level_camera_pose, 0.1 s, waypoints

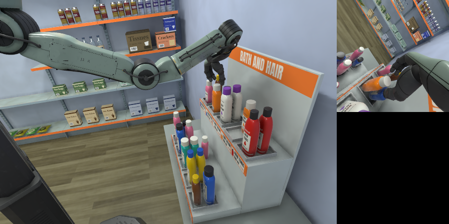R 202 327 829, 24 97 10, -39 0 92, 55, tips 20 19 148, 31 93 150, 8 93 150, -13 48 80. Base. Camera 748, -6 50 86, 99 12 0
R550582457524597510461500592055t500500500i500500500m500500500r500500500 B500500500

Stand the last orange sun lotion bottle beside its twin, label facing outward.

R551588457524597510461500592035t500512500i500489500m500488500r499500500
